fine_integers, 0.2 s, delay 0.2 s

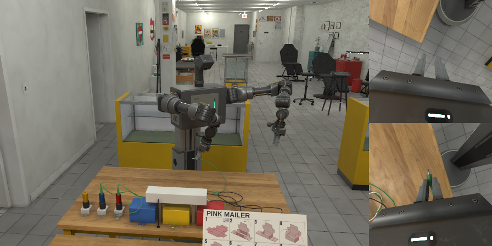R 229 -106 125, -26 -33 -91, -78 63 0, 10. L 421 387 204, -5 -13 -99, -94 34 0, 23. Base. Camera 1858 -1034 943, -85 43 -30, 45 89 0
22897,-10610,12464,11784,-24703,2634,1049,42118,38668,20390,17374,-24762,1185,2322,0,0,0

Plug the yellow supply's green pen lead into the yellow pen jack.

22881,-10639,12473,11786,-24723,2624,13,42124,38554,20369,17381,-24770,1178,2322,-2,1,-2470
